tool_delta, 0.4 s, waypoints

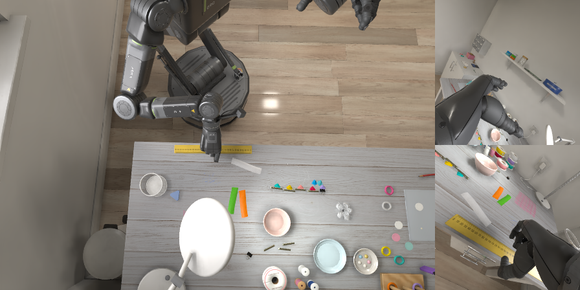R -2 1026 204, 0 100 0, -1 0 -100, 27, tips 16 18 106, 16 76 107, 6 44 75, -10 40 66, -21 39 59. L 217 431 343, -31 23 -92, -92 15 35, 96, tips 15 12 123, 21 -106 124, 4 -106 125, -13 -107 122, -28 -104 102. Camera 1056, 0 98 21, 100 0 0

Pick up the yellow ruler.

R500501530500500500501t500500500i500500500m500500500r500500500l500500500 L500500500
